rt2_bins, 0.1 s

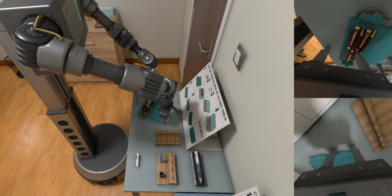R 518 -157 13, 3 2 -100, -49 -87 -3, 50. L 385 -30 27, -16 -30 -94, 85 -53 3, 79. Camera 374 -772 923, 4 66 -75, 99 -10 -3

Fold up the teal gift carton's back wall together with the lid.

0 128 128 129 131 126 128 139 128 128 128 128 128 128 69
